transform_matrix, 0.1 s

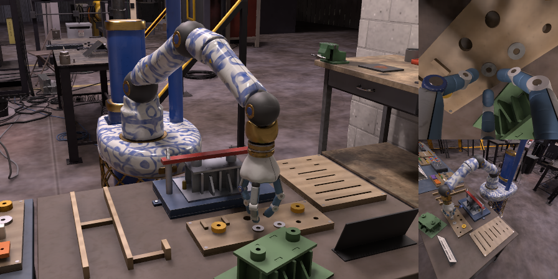R 634 148 884, 0 0 -100, 94 35 0, 30, tips 0 -24 147, 19 11 146, -20 11 146. Base. Camera 1465 -282 1388, -89 33 -33, 35 94 0
matrix: -0.352 0.936 -0.004 0.634 0.936 0.352 0.002 0.148 0.003 -0.004 -1.000 0.884; gripper: 0.030; thumb: 0.000 -0.024 0.147; index: 0.019 0.011 0.146; middle: -0.020 0.011 0.146
base: 0.000 0.000 0.000

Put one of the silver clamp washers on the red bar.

matrix: -0.351 0.937 0.003 0.635 0.937 0.351 0.003 0.147 0.001 0.003 -1.000 0.883; gripper: 0.033; thumb: 0.000 -0.025 0.147; index: 0.021 0.013 0.147; middle: -0.021 0.012 0.147
